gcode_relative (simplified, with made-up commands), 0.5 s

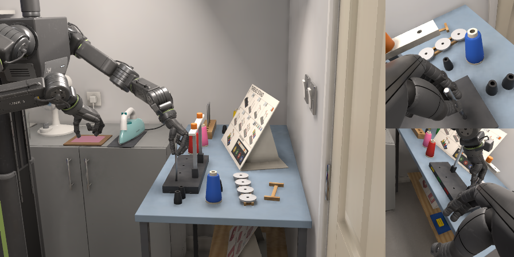R 331 -273 1094, -22 26 -94, 77 64 0, 40, tips 12 13 105, 20 65 106, 5 66 105, -8 34 55, -18 33 50. L 582 -122 987, -16 -37 -91, -99 0 17, 1, tips 12 -32 105, 20 -45 105, 4 -47 106, -9 -36 48, -18 -34 44. Base. Camera 846 -1547 1449, -14 96 -25, 99 13 -3

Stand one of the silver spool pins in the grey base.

T1 G91 G1 X0.0 Y0.0 Z0.0 A0.0 B0.0 C0.0 S40.0
T2 G91 G1 X-4.3 Y-0.3 Z1.0 A0.0 B0.0 C0.0 S0.0
